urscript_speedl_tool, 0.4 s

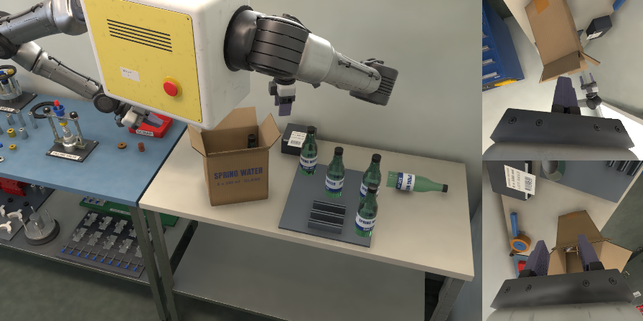R 113 861 1255, -4 100 0, 16 0 -99, 51. L -294 870 1194, 82 58 0, 31 -44 85, 0. Base. Camera 2039, -2 66 75, 100 3 0

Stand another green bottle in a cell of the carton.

speedl(in_tool([0.237, -0.003, 0.000, 0.00, 0.00, 0.00]), a=5) # right
rq_move(118) # right
speedl(in_tool([0.000, 0.000, 0.000, 0.00, 0.00, 0.00]), a=5) # left
rq_move(255) # left
set_base([0.000, 0.000, 0.000])
